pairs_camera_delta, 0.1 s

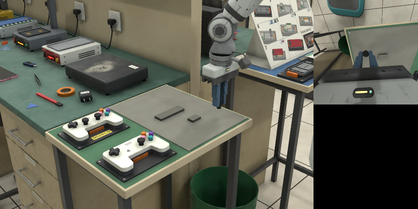R 186 -11 1177, 2 90 44, -74 31 -59, 18. Camera 569, -3 -90 -44

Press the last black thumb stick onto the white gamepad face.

position x=-43 y=-9 z=-44 rotation rx=-0.1 ry=+0.0 rz=-0.1 grip=-8
